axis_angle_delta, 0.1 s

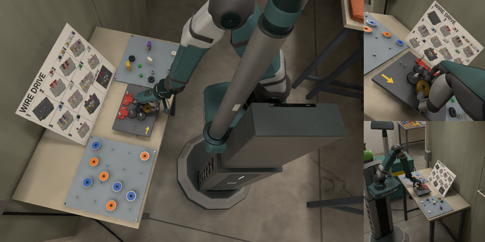R 110 428 942, -7 1 -100, 25 97 -1, 21, tips 17 22 107, 17 70 108, 6 45 63. Base. Camera -324 330 1827, 39 -5 -92, -2 -100 5

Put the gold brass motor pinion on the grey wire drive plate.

position: 0.3 0.0 -0.1; rotation: -0.07 0.50 -0.86 1.4; gripper: 0.5; thumb: 0.0 0.3 -0.1; index: 0.1 -0.5 -0.2; middle: 0.0 0.0 0.0
